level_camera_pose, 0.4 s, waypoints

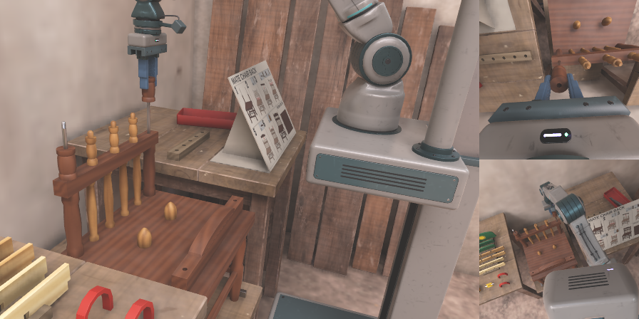R -215 218 1008, 0 100 0, -31 0 -95, 31. Base. Camera 1255, 3 38 93, 100 -8 0
R446554502500600500469500405031 B500500500

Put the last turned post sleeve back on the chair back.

R446572502500600500469500405021
